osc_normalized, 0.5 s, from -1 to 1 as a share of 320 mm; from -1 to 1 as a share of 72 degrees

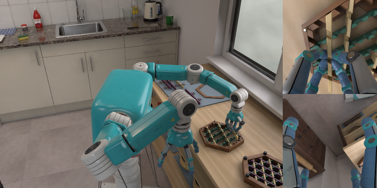R 303 -445 344, 0 0 -100, 83 56 0, 126, tips 0 -73 123, 72 0 123, 0 72 123, -72 0 123. L 596 95 64, 0 0 -100, -53 -85 0, 9, tips 0 11 123, 12 0 123, 0 -11 123, -11 0 122. Base. Camera 293 -1094 974, -14 85 -51, 99 15 -3

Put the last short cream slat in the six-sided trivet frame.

[0.000, 0.000, 0.000, 0.000, 0.000, 0.000, -1.00, 0.000, 0.000, 0.000, 0.000, 0.000, 0.000, 0.000, 0.000, 0.000, 0.000, 0.000, 0.000, 0.002, -0.001, -0.021, 0.000, 0.000, 0.000, 1.00, 0.000, 0.000, 0.000, 0.000, 0.000, 0.000, 0.000, 0.000, 0.000, 0.000, 0.000, 0.000, 0.000, 0.000, 0.000]
